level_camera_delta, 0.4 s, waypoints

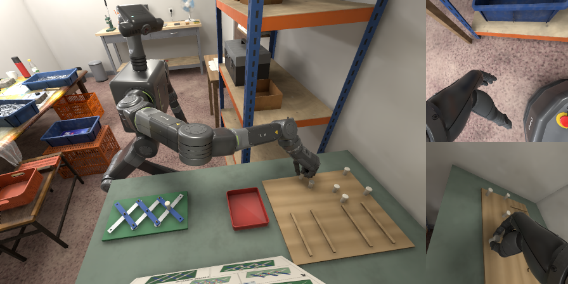R 308 589 484, 0 100 0, 92 0 -40, 3, tips 15 34 124, 16 59 126, 6 44 70, -9 40 62, -21 39 56. L -263 1125 1240, -25 84 -48, -55 -54 -64, 96, tips 15 12 123, 21 -106 124, 4 -106 125, -13 -107 122, -28 -104 102. Base. Camera 1472, -4 65 76, 100 6 0

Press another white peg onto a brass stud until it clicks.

R492458496500501500497t501504499i500496499m500500499r499501499l500501499 L500500500500500500500 B501500501
